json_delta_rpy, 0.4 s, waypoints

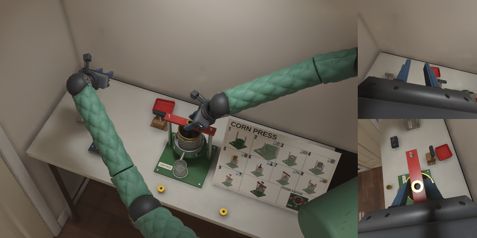R 806 148 1047, 32 47 -82, 82 -57 0, 46. L 1053 427 1136, 68 -46 -57, -55 -83 1, 34. Base. Camera -145 404 2482, 56 -12 -82, -23 -97 -1

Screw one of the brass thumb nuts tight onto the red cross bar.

{"right": {"position": {"x": -4.0, "y": -1.5, "z": 13.6}, "rotation": {"roll": 0.1, "pitch": -0.1, "yaw": -0.6}}, "left": {"position": {"x": 0.1, "y": 0.1, "z": 0.1}, "rotation": {"roll": 0.2, "pitch": 0.1, "yaw": -0.1}}, "base": {"forward": 0.2, "left": 0.4, "turn_left": 0.0}}
